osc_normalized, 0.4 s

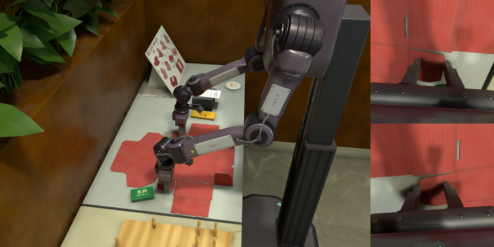R 456 -149 26, 0 8 -100, 1 100 8, 43. L 458 187 26, 0 -8 -100, 0 100 -8, 44. Base. Camera 240 1082 1027, 13 -79 -60, -99 -15 -2

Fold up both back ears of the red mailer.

[-0.009, 0.096, 0.221, 0.165, -0.043, 0.013, 0.24, 0.001, -0.099, 0.220, -0.166, -0.026, 0.001, 0.23, 0.000, 0.000, 0.000]
